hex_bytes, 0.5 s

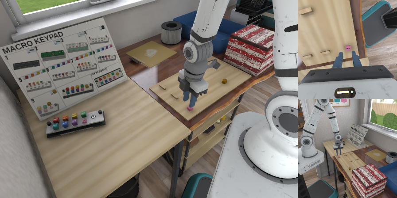R 138 520 517, -1 100 1, 48 1 -88, 28. Base. Camera 577, -3 70 72, 100 4 0

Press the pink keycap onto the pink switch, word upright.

84081288A8027F5826BE7800800800
